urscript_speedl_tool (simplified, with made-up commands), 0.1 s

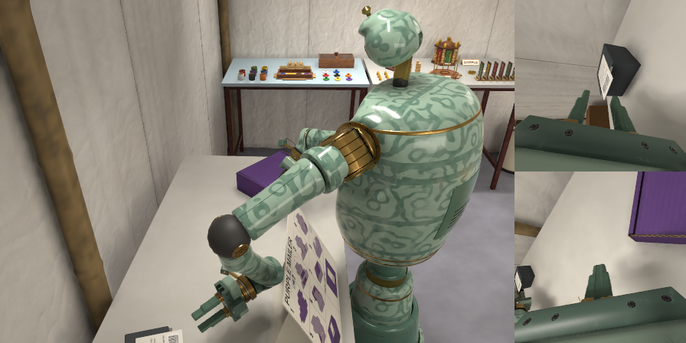R 42 846 1310, -60 78 -18, 36 46 81, 0. L -168 876 745, -80 21 -55, 22 97 5, 38. Base. Camera 982, -2 51 86, 100 3 0

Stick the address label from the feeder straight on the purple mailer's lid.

right: speedl(in_tool([0.000, 0.000, 0.000, 0.00, 0.00, 0.00]), a=5)
right: rq_move(255)
left: speedl(in_tool([-0.005, 0.001, 0.001, 0.00, 0.00, 0.00]), a=5)
left: rq_move(166)
set_base([0.000, 0.000, 0.00])
